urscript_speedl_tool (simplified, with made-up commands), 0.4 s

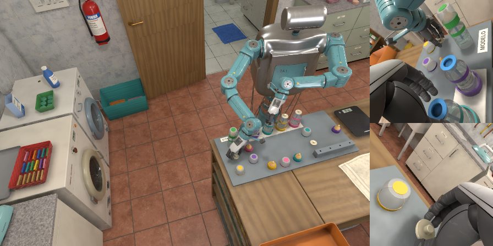R 182 1150 698, 0 100 0, -88 0 -48, 32, tips 15 23 124, 21 70 125, 4 69 125. L 403 1066 887, 0 100 0, 51 0 86, 44, tips 15 -16 125, 22 -75 126, 4 -75 126. Base. Camera 2063, -7 76 64, 100 9 0

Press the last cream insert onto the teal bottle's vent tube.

right: speedl(in_tool([-0.023, -0.061, -0.185, 0.00, 0.00, 0.15]), a=5)
right: rq_move(210)
right: set_thumb([0.000, 0.000, 0.000])
right: set_index([0.000, 0.000, 0.000])
right: set_middle([0.000, 0.000, 0.000])
left: speedl(in_tool([-0.095, 0.012, -0.073, 0.00, 0.00, 0.04]), a=5)
left: rq_move(125)
left: set_thumb([0.000, -0.011, 0.000])
left: set_index([0.000, 0.003, 0.000])
left: set_middle([0.000, 0.004, 0.000])
set_base([0.000, 0.000, 0.000])
